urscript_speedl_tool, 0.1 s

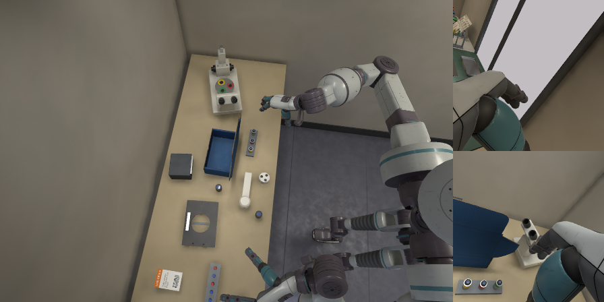R 204 1214 672, -5 100 1, -80 -5 60, 119, tips 21 -14 152, 30 130 154, 6 130 154. L 19 940 -4, -77 47 44, 49 -1 87, 119, tips 21 14 152, 30 -130 154, 6 -130 154. Base. Camera 1518, -2 92 38, 100 2 0

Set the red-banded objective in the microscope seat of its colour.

speedl(in_tool([-0.007, -0.022, 0.024, 0.05, -0.04, 0.07]), a=5) # right
rq_move(0) # right
set_thumb([0.000, 0.000, 0.000]) # right
set_index([0.000, 0.000, 0.000]) # right
set_middle([0.000, 0.000, 0.000]) # right
speedl(in_tool([0.000, 0.000, 0.000, 0.00, 0.00, 0.00]), a=5) # left
rq_move(0) # left
set_thumb([0.000, 0.000, 0.000]) # left
set_index([0.000, 0.000, 0.000]) # left
set_middle([0.000, 0.000, 0.000]) # left
set_base([0.000, 0.000, 0.00])
